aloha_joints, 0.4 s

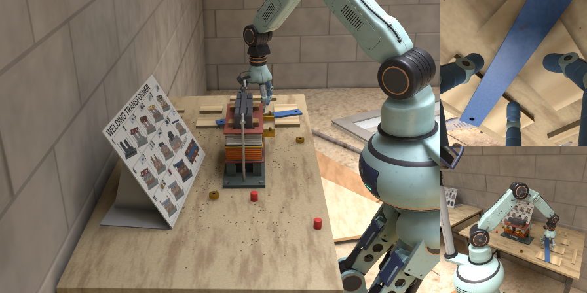R joints 51 37 95 9 43 24, 321 -416 61, 0 1 -100, 15 -99 -1, 71, tips 0 -44 147, 38 22 146, -38 22 147. Torso joints 289. Base. Camera 632 1452 802, -8 -90 -43, -99 11 -4
[0.896, 0.651, 1.666, 0.153, 0.759, 0.412, 0.50, 0.000, -0.044, 0.147, 0.038, 0.022, 0.146, -0.038, 0.022, 0.147, 0.289, 0.000, 0.000, 0.000]

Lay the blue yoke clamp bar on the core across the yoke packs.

[0.896, 0.665, 1.686, 0.150, 0.709, 0.435, 0.50, 0.000, -0.044, 0.146, 0.038, 0.022, 0.146, -0.038, 0.022, 0.147, 0.289, 0.000, 0.000, 0.000]
